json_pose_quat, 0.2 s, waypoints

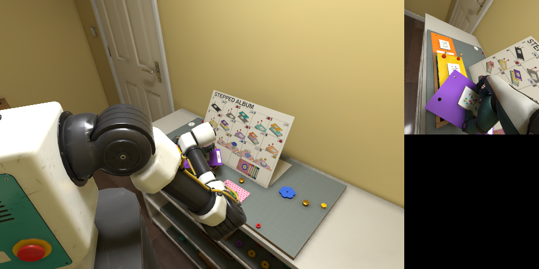R 441 -396 891, 0 0 -100, 98 -21 0, 27, tips 16 19 107, 16 77 107, 6 45 62, -10 43 56, -22 42 51. Base. Camera -358 -252 1558, 82 -15 -56, -24 -97 -8
{"arm": {"position": [0.441, -0.396, 0.891], "rotation": [0.000, -0.777, -0.630, -0.002], "gripper": 0.027, "thumb": [0.016, 0.019, 0.107], "index": [0.016, 0.077, 0.107], "middle": [0.006, 0.045, 0.062], "ring": [-0.010, 0.043, 0.056], "little": [-0.022, 0.042, 0.051]}, "base": [0.000, 0.000, 0.000]}

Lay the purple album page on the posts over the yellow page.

{"arm": {"position": [0.462, -0.384, 0.890], "rotation": [0.002, -0.855, -0.518, -0.001], "gripper": 0.012, "thumb": [0.015, 0.024, 0.105], "index": [0.017, 0.070, 0.106], "middle": [0.007, 0.044, 0.063], "ring": [-0.010, 0.043, 0.055]}}
